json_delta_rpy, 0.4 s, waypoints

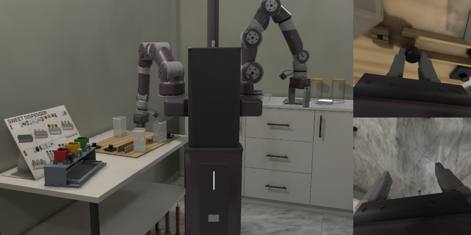R 54 -417 298, 0 0 -100, 92 40 0, 94. L 409 388 66, 6 11 -99, -91 42 -1, 31. Base. Camera -1834 111 592, 98 3 -19, 3 -100 -1

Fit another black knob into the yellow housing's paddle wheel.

{"right": {"position": {"x": -0.2, "y": 0.4, "z": 0.2}, "rotation": {"roll": 0.0, "pitch": -0.1, "yaw": 0.0}}, "left": {"position": {"x": 20.9, "y": 64.3, "z": 1.9}, "rotation": {"roll": 0.5, "pitch": 0.3, "yaw": 0.0}, "grip": 0.23}, "base": {"forward": 0.1, "left": -0.1, "turn_left": 0.0}}
